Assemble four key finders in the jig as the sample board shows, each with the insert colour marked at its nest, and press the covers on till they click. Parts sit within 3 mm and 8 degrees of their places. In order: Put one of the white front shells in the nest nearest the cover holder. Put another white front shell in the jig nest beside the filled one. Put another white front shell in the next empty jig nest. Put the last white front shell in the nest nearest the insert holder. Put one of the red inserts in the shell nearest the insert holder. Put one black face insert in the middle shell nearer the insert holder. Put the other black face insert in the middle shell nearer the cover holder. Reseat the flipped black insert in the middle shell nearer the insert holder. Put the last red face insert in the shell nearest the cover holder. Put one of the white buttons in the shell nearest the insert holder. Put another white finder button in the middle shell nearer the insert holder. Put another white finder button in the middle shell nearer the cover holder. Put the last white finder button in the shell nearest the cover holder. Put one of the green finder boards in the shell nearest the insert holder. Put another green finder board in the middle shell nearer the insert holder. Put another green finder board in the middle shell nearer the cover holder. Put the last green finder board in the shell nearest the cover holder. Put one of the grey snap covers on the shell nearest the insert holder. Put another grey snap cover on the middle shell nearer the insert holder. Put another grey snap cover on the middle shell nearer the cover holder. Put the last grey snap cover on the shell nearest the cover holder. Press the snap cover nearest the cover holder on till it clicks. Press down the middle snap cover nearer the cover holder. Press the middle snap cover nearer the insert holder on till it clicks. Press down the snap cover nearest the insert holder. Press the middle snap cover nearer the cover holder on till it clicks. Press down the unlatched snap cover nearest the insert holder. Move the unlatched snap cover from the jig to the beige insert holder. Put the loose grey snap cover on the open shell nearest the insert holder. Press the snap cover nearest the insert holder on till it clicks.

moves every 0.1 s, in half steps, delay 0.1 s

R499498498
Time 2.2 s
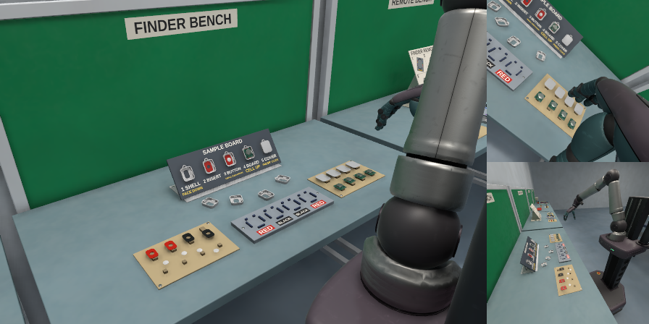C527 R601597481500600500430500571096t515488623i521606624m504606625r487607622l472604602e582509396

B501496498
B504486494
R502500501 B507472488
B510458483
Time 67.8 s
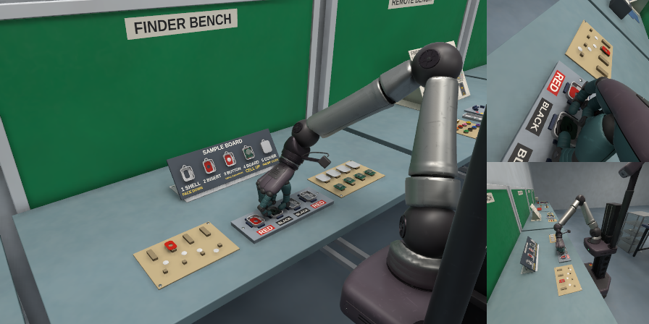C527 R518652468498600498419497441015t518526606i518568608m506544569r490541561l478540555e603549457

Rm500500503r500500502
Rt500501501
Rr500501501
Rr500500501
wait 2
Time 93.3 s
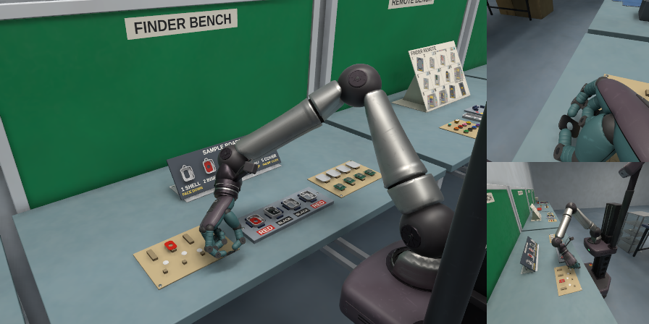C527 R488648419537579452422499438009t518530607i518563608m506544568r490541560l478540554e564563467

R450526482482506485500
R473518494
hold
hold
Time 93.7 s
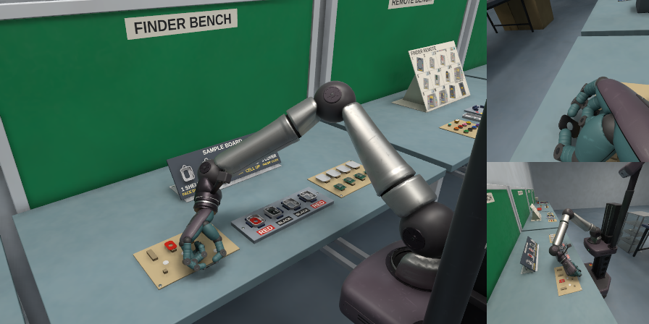C527 R478652415543570443420500440009t518530607i518563608m506544568r490541560l478540554e553573469

hold
R501502506
R502506512
R500508514502500502500
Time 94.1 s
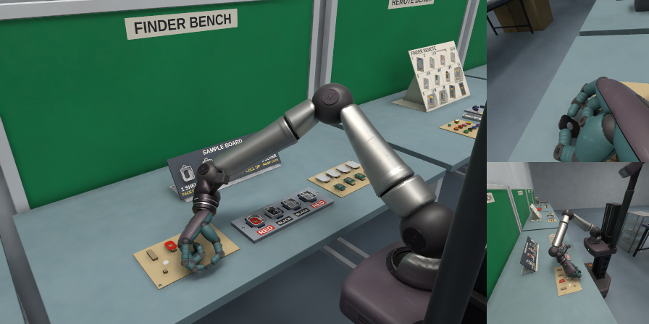C527 R477652415543570442420500441009t518530607i518563608m506544568r490541560l478540554e552574469

R500506512
R499502508
R497500508502500500500
R497498508
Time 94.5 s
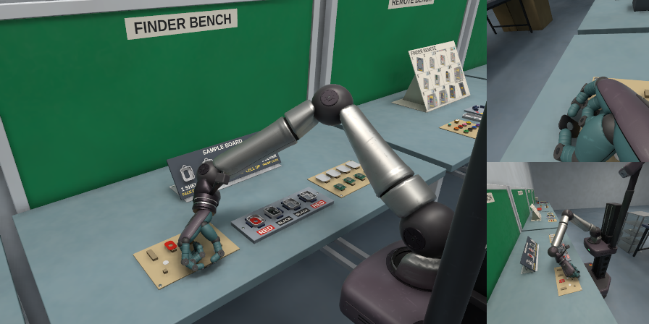C527 R477653417542570443420500441009t518530607i518563608m506544568r490541560l479540554e552574469

R497496508
R497496508
R497494508
R495494507
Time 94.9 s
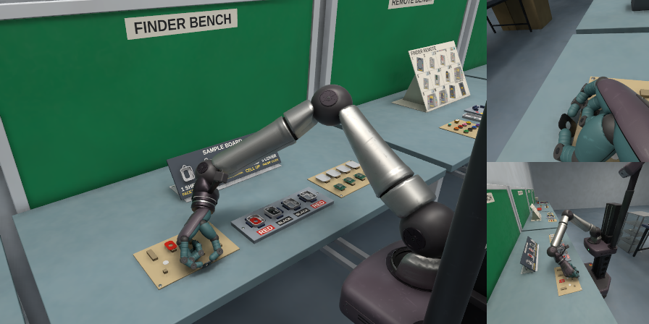C527 R476653418542571443420500441008t518530606i518562607m506544568r490541560l478540554e552574469

R495494507t500502500
Rt500504501i500497501m500499507r500499506l501499505
Ri500496501
Rt500504500m500500505
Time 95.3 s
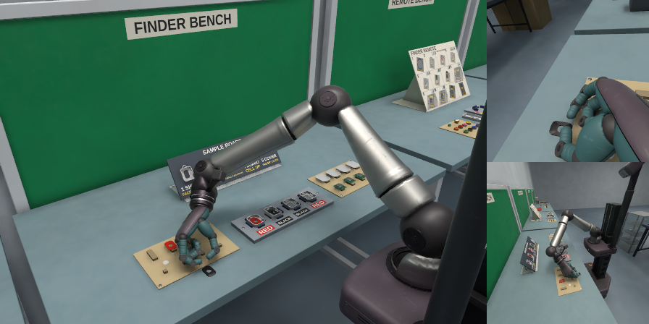C527 R475652419542571443420500441003t518533606i518560607m506543571r490540563l479539557e551575469

Ri501495500
Rt500502500i501495500
Rt500502500i501495500
Rt500496500i499503500
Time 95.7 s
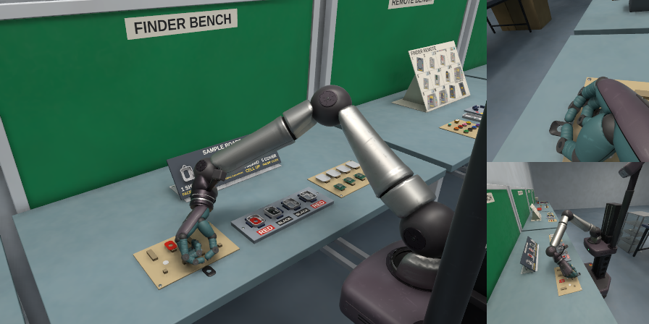C527 R475652419542571443419500441000t518537606i519554608m506544574r490540565l479539559e551575469

R505492497t500489501i498514499
R505484495t500494501i499507500
R509472491t499490500i498513500
R512464488t497484504i497518504
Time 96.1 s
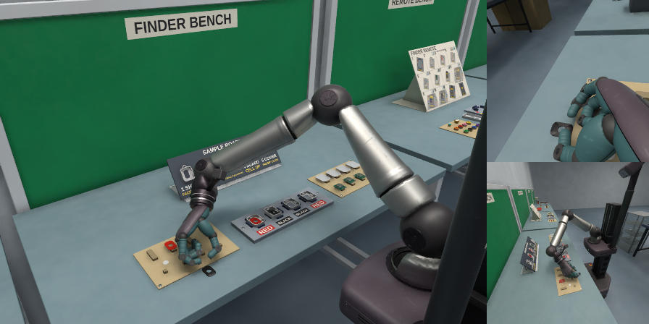C527 R475651419542571443420500441009t518529607i518563608m506544574r490540566l479539559e551574469

R512468488t498484503
hold
hold
hold
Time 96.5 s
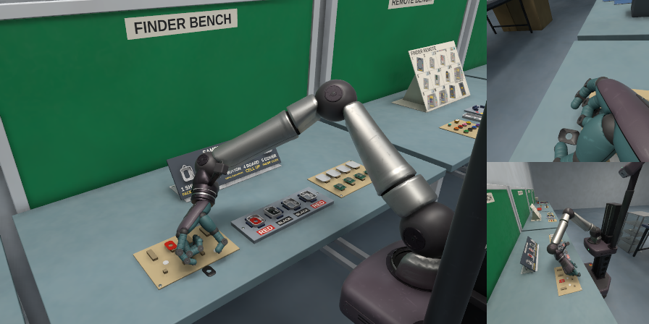C527 R477647417542571443420500441034t516513610i515580611m506544574r490540566l479539559e553571468

R502498500
hold
hold
hold
hold
R504498501
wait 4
Re505516517
Re514538539
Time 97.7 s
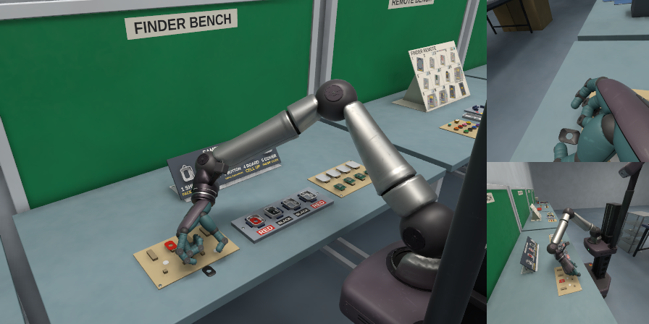C527 R477647417542571443420500441034t516513610i515581611m506544574r490540566l479539559e554571468

Re522560556
Re525572563
Re523580562
Re521586558
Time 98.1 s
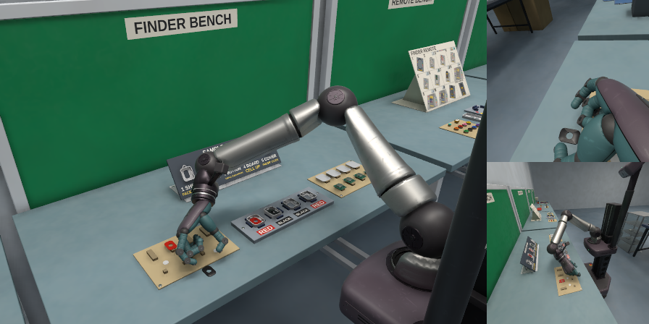C527 R477647417543570443420500440034t516513610i515581611m506544574r490540566l479539559e556578475

Re518592553
Re517600549
Re512602542
Re509606536
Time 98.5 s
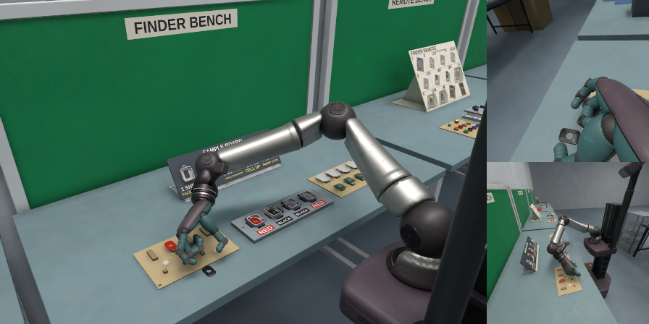C527 R477647417543571443420500440034t516513610i515581611m506544574r490540566l479539559e560592483

R502498500504506501500e512582526
R504496501508514501500e524536518
R504494501514526502500
R506494501520536501500
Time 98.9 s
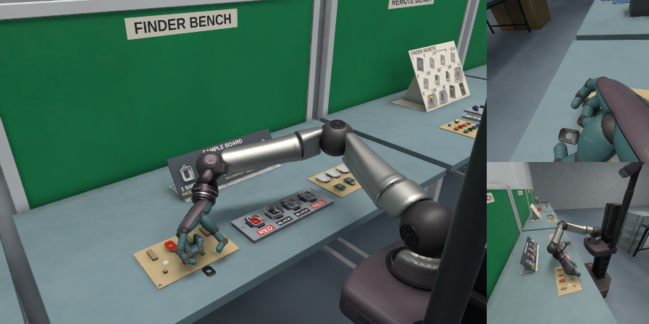C527 R477647418541571443418501442034t516513610i515581611m506544574r490540566l479539559e562605488

R504496501524542502500
R506498501526544502500
R504498501526544502500
R504500503526546502500
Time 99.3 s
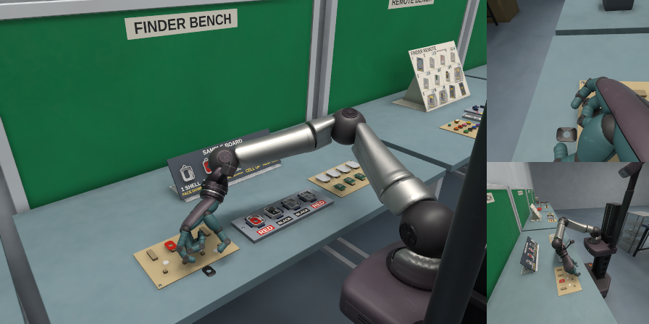C527 R477647418529578445408506461034t516513610i515581611m506544574r490540566l479539559e569594488

R504502501526546502500
R504502501528546502500e525376433
R504504499528546502500
R504506499528546502500
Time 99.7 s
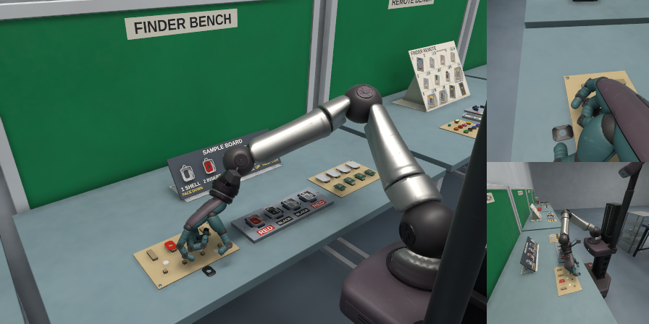C527 R476647418516586451402510486034t516513610i515581611m506544574r490540566l479539559e574576480

R504508499528546502500
R504508499526544502500
R502506498526544502500
R502506498526544504500
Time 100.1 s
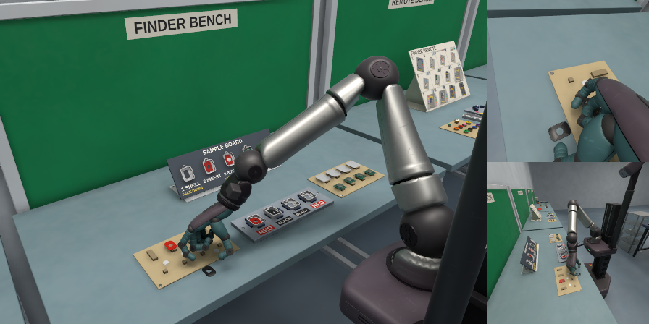C527 R476649418504592462401509512034t516513610i515581611m506544574r490540566l479539559e574555462

R502502498526544504500e476418306
R502500498526542504500e481442325
R504498499524540504500
R504498499524542504500e486480380
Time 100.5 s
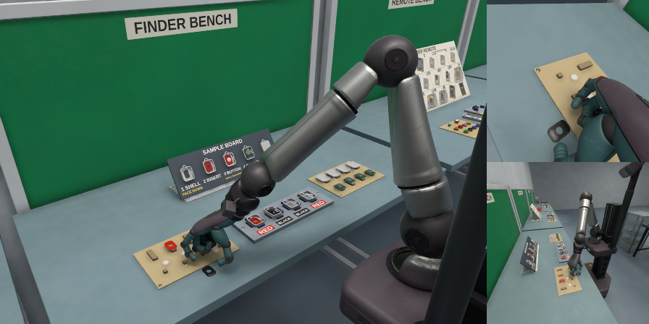C527 R476651418496597475406505535034t516513610i515581611m506544574r490540566l479539559e570541433

R503498496526544504500
R501498496526546504500
R499500496528546504500
R499500496528546504500
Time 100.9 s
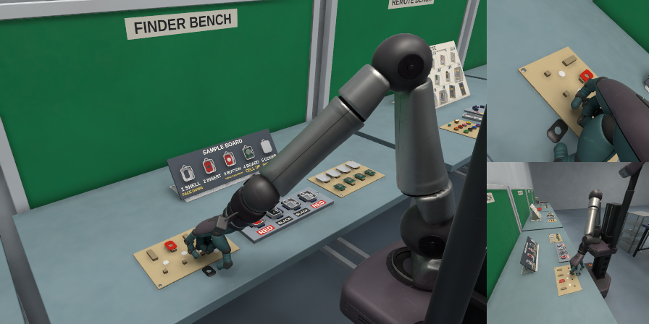C527 R476651419491599490417499555034t516513610i515581611m506544574r490540566l479539559e567538417

R501502494528546502500
R501502494526542502500
R503502494522536501500
R503502496514526502500
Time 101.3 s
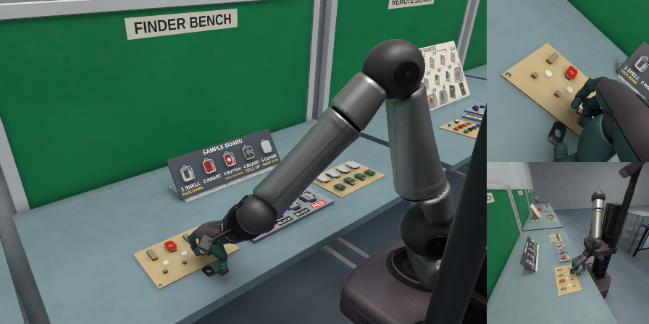C527 R476652419489599507433488573034t516513610i515581611m506544574r490540566l479539559e561540411

hold
hold
R502498500
hold
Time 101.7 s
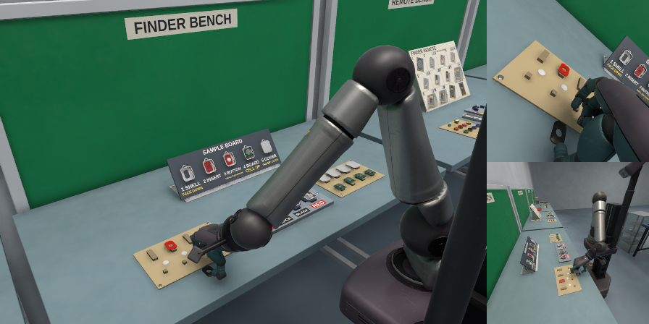C527 R476652419490598514441483579034t516513610i515581611m506544574r490540566l479539559e558541409

hold
R501506504
R501512506
R501516508
R501514506
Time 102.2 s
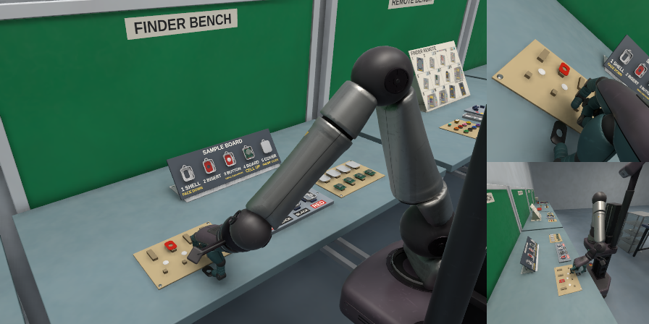C527 R476653419490599514441483579034t516513610i515581611m506544574r490540566l479539559e557542409

R501510504
R502506502
hold
hold
